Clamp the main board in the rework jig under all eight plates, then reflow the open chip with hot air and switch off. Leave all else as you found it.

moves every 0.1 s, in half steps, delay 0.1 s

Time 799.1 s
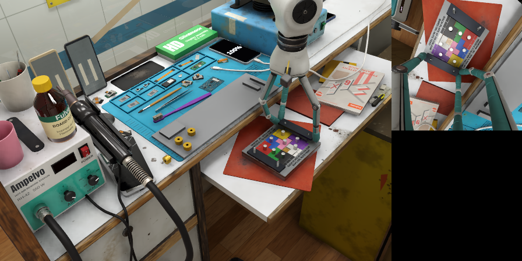C541 R539646426498600502431497572064t500408699i507509699m493510701e626575450

R500508497
R500506497
hold
Rt500504501
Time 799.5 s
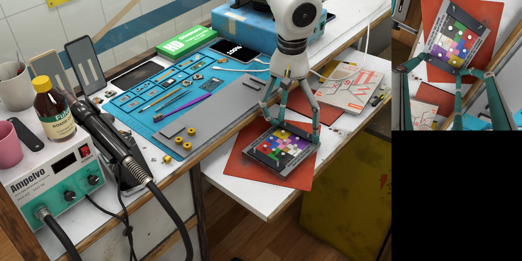C541 R539647426498600502431497572064t500408699i507509699m493510701e626576450

Rt500506501
Rt500507502
Rt500510502
Rt500512503
Rt500495499
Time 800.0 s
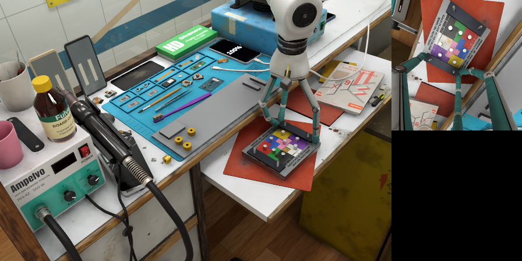C541 R539647426498600502431497572064t500408699i507509699m493510701e626576450

Rt500493498
Rt500491497
Rt500492497i499497499m499499500
Rt500496499
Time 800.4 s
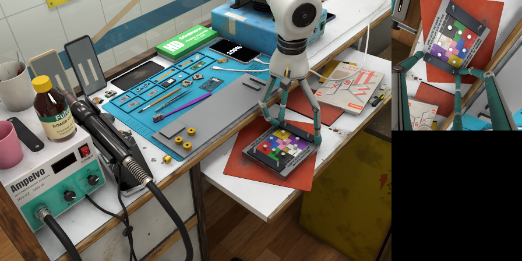C541 R539648426498600502431497572069t500399696i507507699m493508700e626576450

Rt500498500i499497499
Rt500498500
Rt500497500
Rt500496499
Rt500495499
Rt500496499
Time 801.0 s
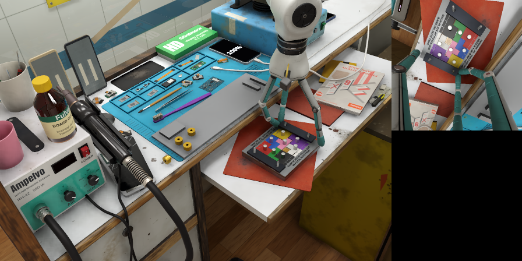C541 R539648426498600502431497572074t500392695i507508698m493508700e626576450

Rm499498500
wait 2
R500496497
R500490497
R500482497i499496499
R500472497
